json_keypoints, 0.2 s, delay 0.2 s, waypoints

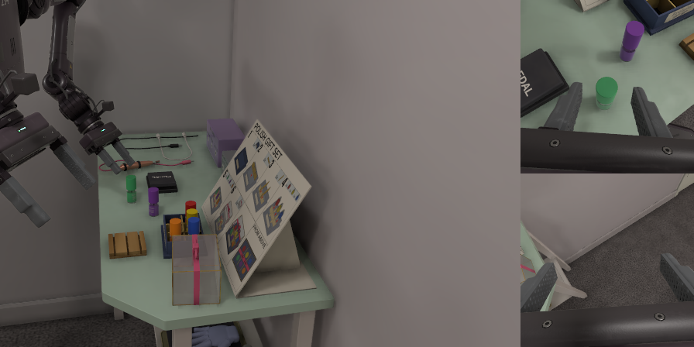R 407 -400 368, 67 -13 -73, -19 -98 0, 110. L 285 285 107, 68 -23 -69, -33 -94 0, 52. Base. Camera 701 -1079 741, -2 91 -42, 100 5 6
{"right": {"points": [326.9, -384.9, 456.4, 419.4, -336.3, 368.5, 394.8, -464.0, 368.3]}, "left": {"points": [203.4, 313.6, 190.2, 273.5, 251.5, 107.1, 297.0, 319.3, 107.3]}, "base": [0.0, 0.0, 0.000]}

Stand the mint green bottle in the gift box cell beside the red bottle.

{"right": {"points": [326.9, -385.1, 456.3, 419.4, -336.6, 368.5, 394.9, -464.3, 368.3]}, "left": {"points": [213.6, 309.5, 180.1, 283.8, 247.1, 97.3, 307.3, 314.8, 97.1]}, "base": [-0.1, 0.4, 0.001]}
